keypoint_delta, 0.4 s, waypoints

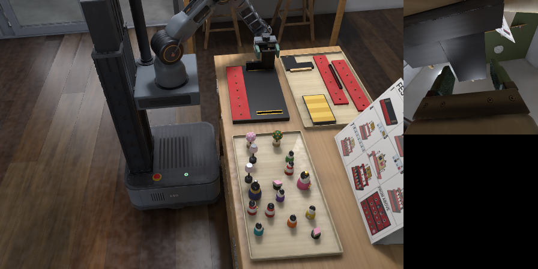R 239 869 1323, 4 -1 -100, 100 0 4, 73. Base. Camera 962, -4 72 70, 100 6 0

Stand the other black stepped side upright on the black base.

R507445503492518504492503497
